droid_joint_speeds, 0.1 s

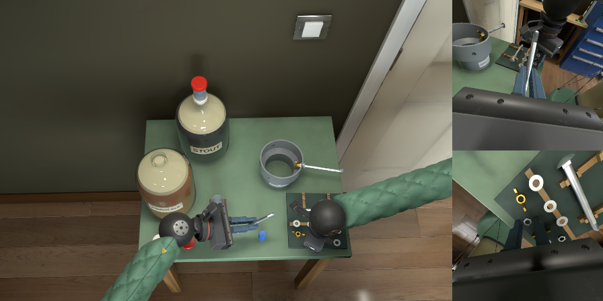R joints 91 24 -103 118 -96 78 -138, 589 64 25, 0 0 -100, 79 -62 0, 22. L joints 62 73 -73 118 -35 47 -77, 636 238 141, 0 -94 -34, -100 0 0, 8. Torso joints 555. Base. Camera 299 372 1297, 44 -8 -90, -19 -98 0

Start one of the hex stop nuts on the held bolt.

[-0.01, 0.01, -0.01, -0.01, -0.01, -0.01, -0.01, 0.80, 0.00, 0.00, 0.00, 0.00, 0.00, 0.00, 0.00, 1.00, 0.000, 0.000, 0.000, 0.00]
